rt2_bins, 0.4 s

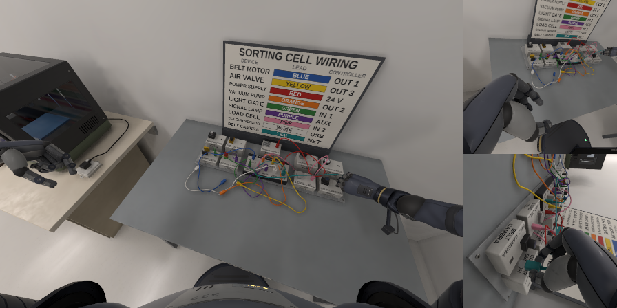R 478 -468 892, 76 -20 -61, 25 97 -1, 5, tips 16 32 124, 16 60 125, 7 45 64, -10 43 57, -22 41 52. L 340 412 1154, -41 -64 -65, -91 35 23, 16, tips 14 -25 125, 15 -68 126, 6 -43 74, -10 -40 66, -21 -39 59. Base. Head 0 50. Camera 127 0 1496, 64 0 -77, 0 -100 0

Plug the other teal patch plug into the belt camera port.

0 128 128 124 128 126 128 255 128 128 128 128 128 128 128 128 128 128 128 128 128 128 128 128 128 128 128 128 128 214 128 128 128 128 128 128 128 128 128 128 128 128 128 128 128 128 128 128 128 128
